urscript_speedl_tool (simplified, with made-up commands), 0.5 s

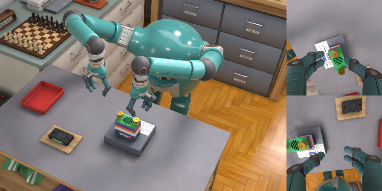R -156 1131 1236, 0 100 -1, -84 0 54, 45, tips 0 -31 145, 12 30 146, -12 30 146. L 22 1135 1126, 1 100 0, -75 0 -66, 45, tips 0 32 145, 12 -31 147, -12 -31 147. Base. Camera 1366, 2 68 73, 100 -3 0

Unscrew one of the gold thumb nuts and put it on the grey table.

right: speedl(in_tool([0.000, 0.000, 0.000, 0.00, 0.00, 0.00]), a=5)
right: rq_move(163)
right: set_thumb([0.000, 0.000, 0.000])
right: set_index([0.000, 0.000, 0.000])
right: set_middle([0.000, 0.000, 0.000])
left: speedl(in_tool([-0.027, 0.009, 0.105, -0.01, -0.01, 0.22]), a=5)
left: rq_move(176)
left: set_thumb([0.000, -0.006, 0.000])
left: set_index([0.000, 0.007, 0.001])
left: set_middle([0.000, 0.007, 0.001])
set_base([0.000, 0.000, 0.000])
